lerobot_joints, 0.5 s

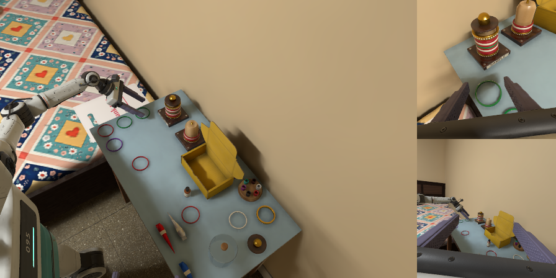R joints 24 26 25 128 -75 87 -20, 394 -165 1126, 36 93 -7, 93 -36 0, 128. L joints -1 69 9 65 -78 55 -51, 508 637 806, 70 -17 -70, -23 -97 0, 83. Torso joints 291. Base. Camera 438 -319 1871, 24 53 -81, 94 -32 7
{"right_j1.pos": 23.9, "right_j2.pos": 26.3, "right_j3.pos": 25.2, "right_j4.pos": 128.5, "right_j5.pos": -75.5, "right_j6.pos": 87.5, "right_j7.pos": -20.2, "right_grip.pos": 100, "left_j1.pos": -0.9, "left_j2.pos": 68.8, "left_j3.pos": 8.8, "left_j4.pos": 65.2, "left_j5.pos": -78.4, "left_j6.pos": 54.9, "left_j7.pos": -51.3, "left_grip.pos": 65, "t1.pos": 290.5, "forward.pos": 0.0, "left.pos": 0.0, "turn_left.pos": 0.0}

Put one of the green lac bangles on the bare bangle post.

{"right_j1.pos": 23.9, "right_j2.pos": 26.3, "right_j3.pos": 25.3, "right_j4.pos": 128.5, "right_j5.pos": -75.4, "right_j6.pos": 87.5, "right_j7.pos": -20.3, "right_grip.pos": 100, "left_j1.pos": 0.8, "left_j2.pos": 66.6, "left_j3.pos": 6.6, "left_j4.pos": 63.4, "left_j5.pos": -79.1, "left_j6.pos": 53.6, "left_j7.pos": -53.4, "left_grip.pos": 65, "t1.pos": 290.5, "forward.pos": 0.0, "left.pos": 0.0, "turn_left.pos": 0.0}
